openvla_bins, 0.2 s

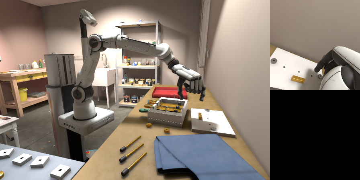R 310 40 832, 12 97 21, 81 3 -59, 55, tips 21 15 177, 22 120 178, 9 62 106, -14 57 94, -30 55 85. Base. Camera 385, -2 -97 -24

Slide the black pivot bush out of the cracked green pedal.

112 128 129 131 153 138 78 128 133 128 128 121 128 128 128 128 128 128 128 128 128 128 128 128 128
